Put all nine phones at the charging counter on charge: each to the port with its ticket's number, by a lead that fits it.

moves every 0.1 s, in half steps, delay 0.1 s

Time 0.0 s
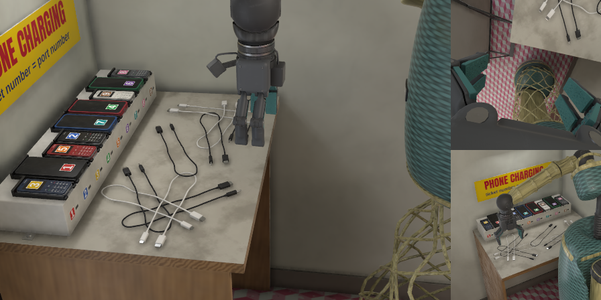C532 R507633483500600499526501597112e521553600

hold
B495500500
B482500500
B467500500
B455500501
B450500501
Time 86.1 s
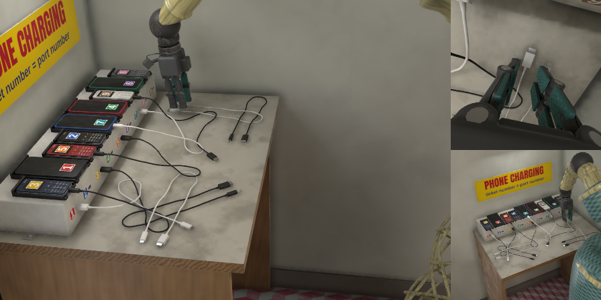C532 R457692632510599498527500596030e528552590

R500514497500504500500
R501526494500508500500
R499530496500506500500
R498522497
R500510497
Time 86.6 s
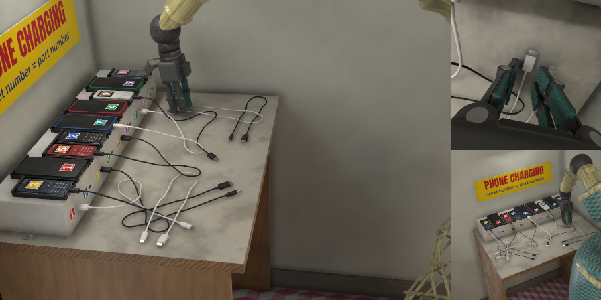C532 R456697631510599497530500595030e527556590

R500502497500500500497
hold
R500502500500500500500
hold
hold
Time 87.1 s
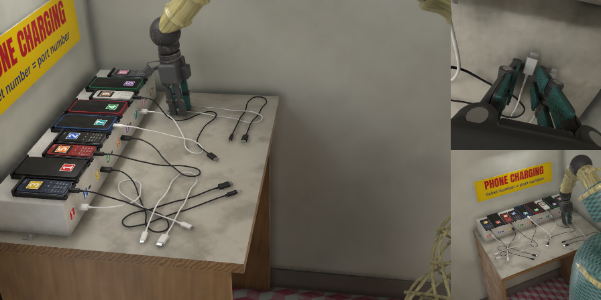C532 R456698631510599497530500595027e527556591

R500502500500500500473
hold
hold
hold
R503488500
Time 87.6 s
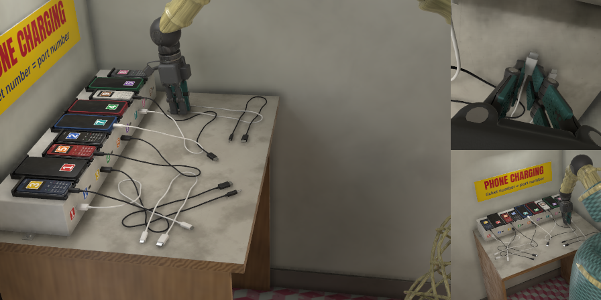C532 R456698631509599496530501595015e527556591

R503466500
R500440500
R500418497
R500416497502498499500
R502428499
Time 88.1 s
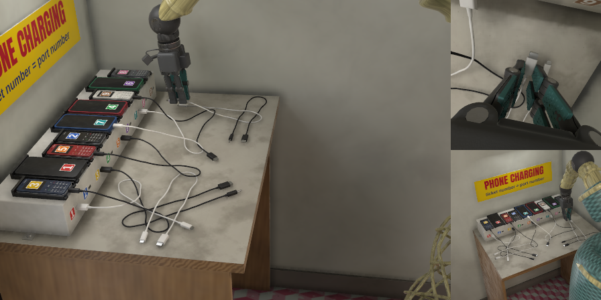C532 R456687631509600496530501595015e530549590

R500446497499498498500
R495460491499496498500e510480487
R489472476500496500500e503488478
R483484452500496500500e498494468
R476490430500496500500
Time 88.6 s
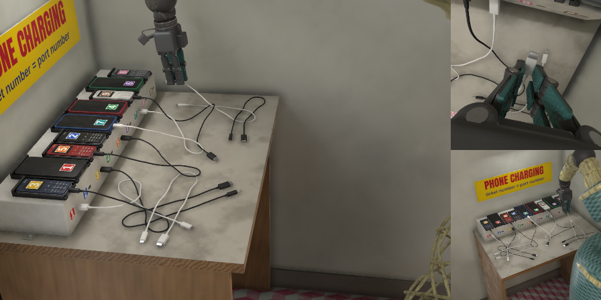C532 R455672627510599497527500596015e534541584

R468496413500494500500
R465500410500492500500
R469502415500494500500
R472504425498496501500
R478508439498496501500
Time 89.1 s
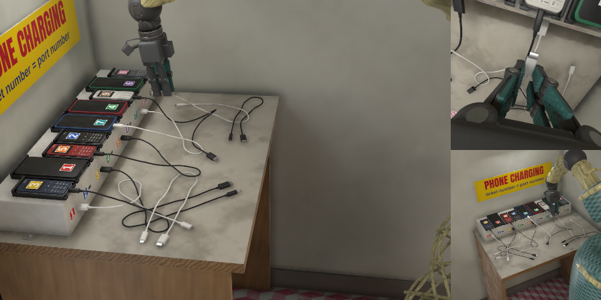C532 R446672605510599498522500598015e531543572

R482516451500496500500
R486524463500496500500
R490534475
R496544488498498501500
R498550497
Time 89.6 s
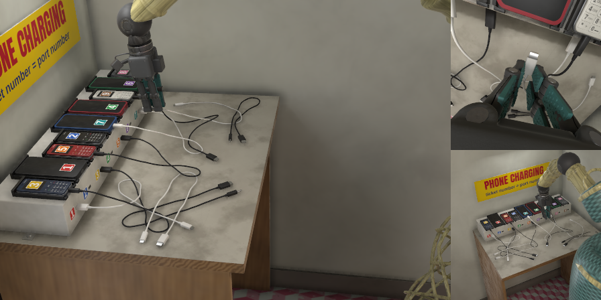C532 R442679595510599498519500598015e527549567

R491550502
R484538502
R477520503
R478504502
R490498500
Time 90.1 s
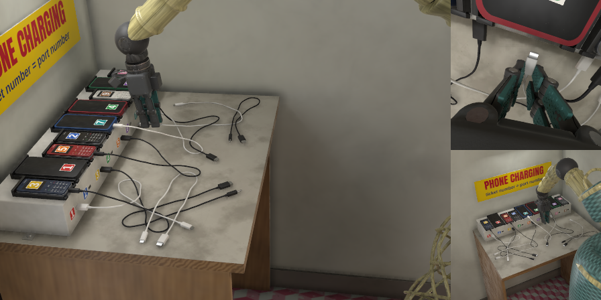C532 R439688595510599497519501598015e523556569

hold
hold
R494500499503498500500
R488502501
R488502501
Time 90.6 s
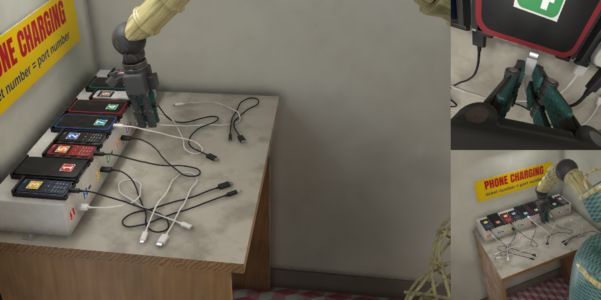C532 R437688595510599498518500598015e523557569

R488500501
R491498502
R490498500
R487498500
R483498501
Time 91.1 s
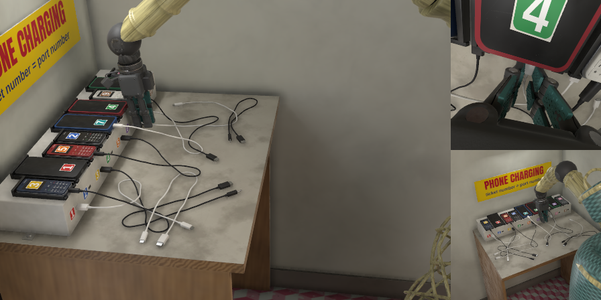C532 R434689596510599498518500598015e521561569

R478500504501500504500
R475500504
R477500503
hold
R493498501501500504500
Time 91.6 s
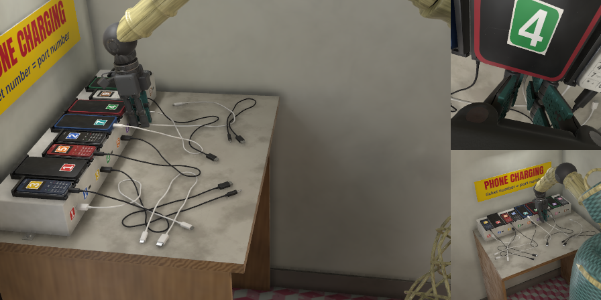C532 R432689597511599498518500598015e520563569

R500498500500500503500
R502498499
hold
hold
R500498497500500500515
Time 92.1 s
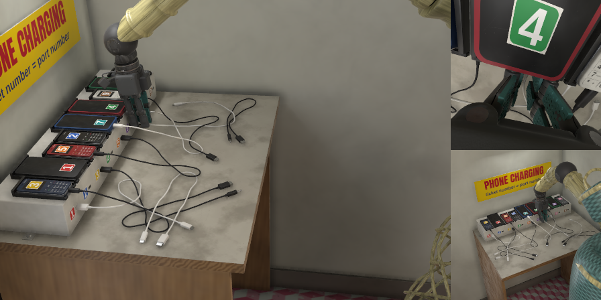C532 R432689597510599498518500598015e521561569

hold
hold
hold
R503486500
R504460499e510474490
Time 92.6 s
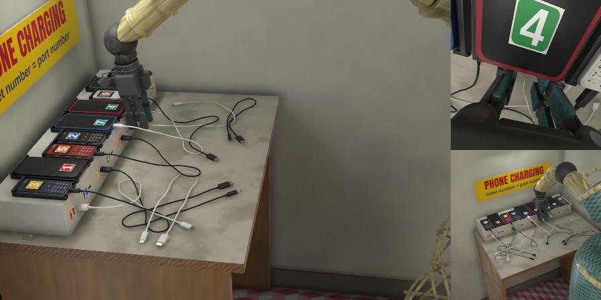C532 R432689596510599498518500598030e521561569

R506438498500492500500
R508430497500482500500
R512440499498476501500
R513454500497474500500
R522470498497468500500
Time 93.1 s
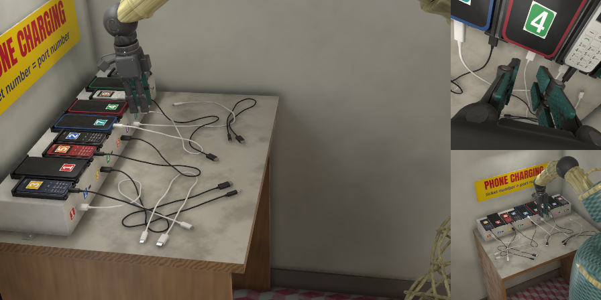C532 R434675596509600499507501600030e526551569

R535484496499460498500
R548494496497450500500
R559504494497442500500
R566512494497434500500
R566516494497432500500
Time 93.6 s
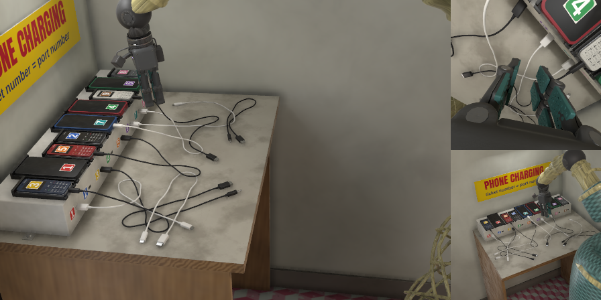C532 R446671595509600501460503592030e534538576

R566516494497432500500
R569516494499432498500
R568516495500432500500
R566518494498432501500
R566518494500432500500
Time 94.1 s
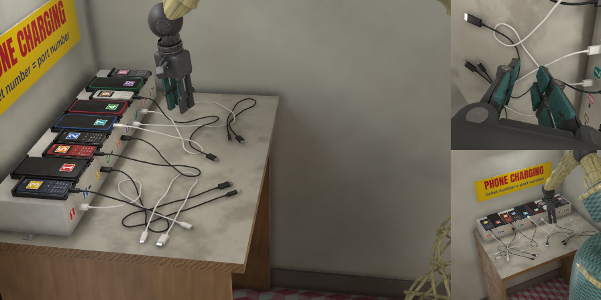C532 R464676593506600505413503549030e543529586

R566518494500432500500
R565516492500432500500
R568516493500432500500
R569518494501436502500
R571522493501442502500
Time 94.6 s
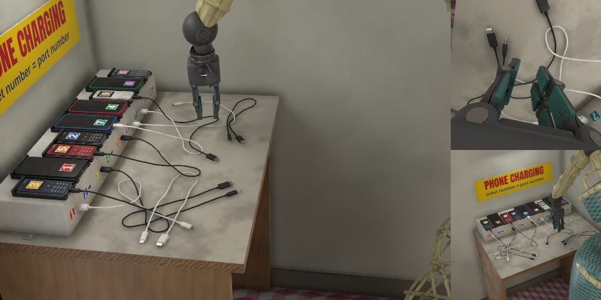C532 R482681592501600507401502486030e550524594

R565526492501456502500
R555528495501474502500
R536530497501488502500
R519532498501496502500
R507526499
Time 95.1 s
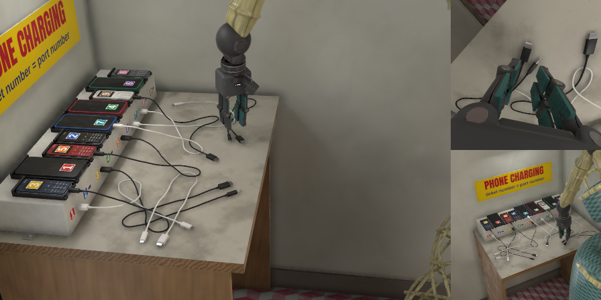C532 R496688590496600508409500458030e551523592

R503514498503500500500
hold
hold
R500498500
R505502491497500500500
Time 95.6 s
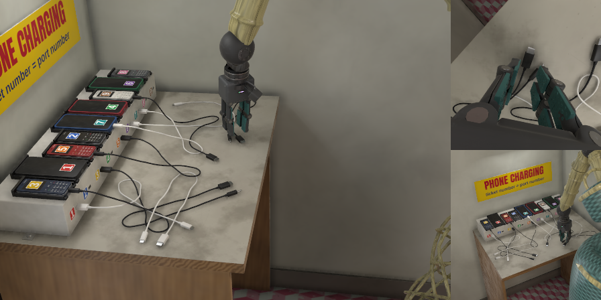C532 R497692590495599510409500458030e548524589

R518508471493500498500
R526512459492500496500
R525516460492502496500
R518520471492502496500
R509522485492500496500
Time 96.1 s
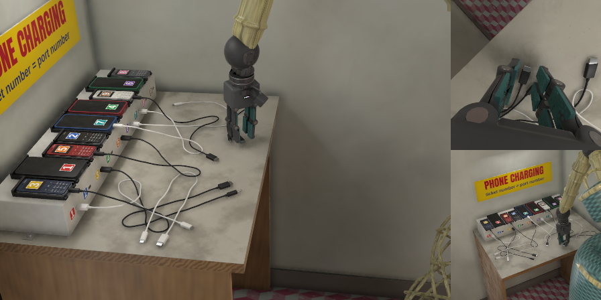C532 R501694583498600505409500458030e548525590

R502518499492500496500
R497508505
R494502512
R494498515
R492498519
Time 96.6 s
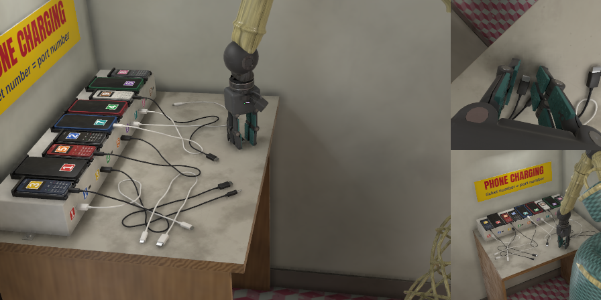C532 R502698583500600500409500459030e547529597

R490500520
R490500520500500500497e502504509
R492500519e502504509
R492500519e501504514
R490502520e501506517
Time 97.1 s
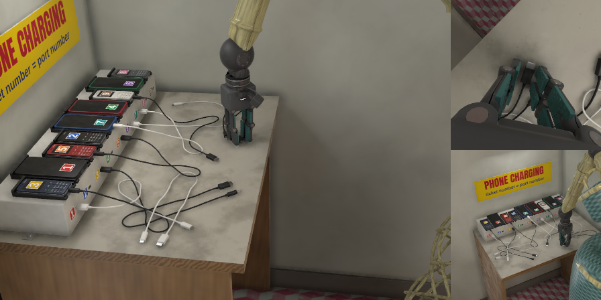C532 R499698588500600499409500458027e547531603

R492502516e501506512
Re501502504
hold
R500502500
hold
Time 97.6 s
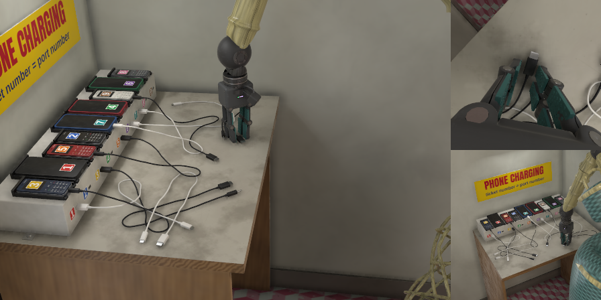C532 R498698591500600499409500458027e548532605

R500502500501500502490
R500502500501500502490
R500502500500500500475
hold
hold
